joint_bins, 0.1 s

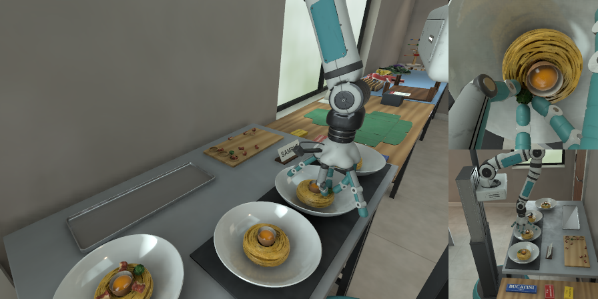R joints 8 65 140 -1 -24 103, 262 -26 58, 0 0 -100, -34 -94 0, 21, tips 0 -19 147, 105 -34 136, 11 15 147, -11 15 147, -106 -35 135. Torso joints 969. Base. Camera 201 557 456, 51 -73 -46, -83 -56 -3

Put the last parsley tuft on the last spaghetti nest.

128 128 128 128 128 128 36 128 128 128 130 127 126 128 128 128 128 128 128 126 127 126 128 128 128 128
